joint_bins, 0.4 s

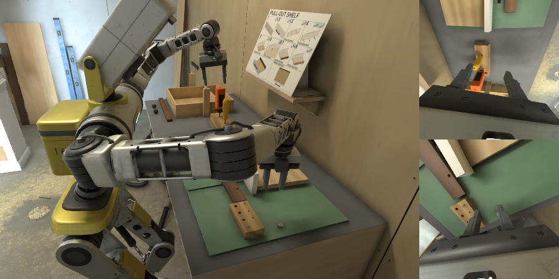R joints 105 23 -108 80 106 -80 -33, 508 -105 938, 0 0 -100, 100 -6 0, 36. L joints 139 70 -109 105 103 -109 -61, 386 375 1121, 14 12 -98, -99 7 -13, 69. Torso joints 370. Base. Camera 238 -708 1431, 11 87 -48, 99 -11 2

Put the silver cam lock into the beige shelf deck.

108 152 130 127 108 136 8 84 128 128 128 128 128 128 128 161 128 128 128 128
